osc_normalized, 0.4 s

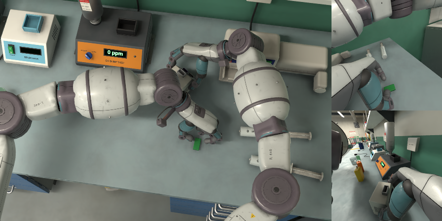R 853 -226 56, -47 34 -81, 59 81 0, 70, tips 22 13 153, 30 103 154, 7 104 155. L 653 -307 22, -27 1 -96, 0 100 1, 18, tips 24 -31 133, 25 -85 136, 9 -54 93. Camera 267 -279 1312, 34 7 -94, 15 -99 -2

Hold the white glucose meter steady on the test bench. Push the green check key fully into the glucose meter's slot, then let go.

[0.000, 0.002, 0.000, 0.000, 0.000, 0.000, 0.07, 0.000, 0.000, 0.000, 0.000, 0.000, 0.000, 0.000, 0.000, 0.000, -0.004, -0.003, -0.014, -0.022, 0.308, 0.013, 0.69, 0.000, 0.000, 0.000, 0.000, 0.000, 0.000, 0.000, 0.000, 0.000]
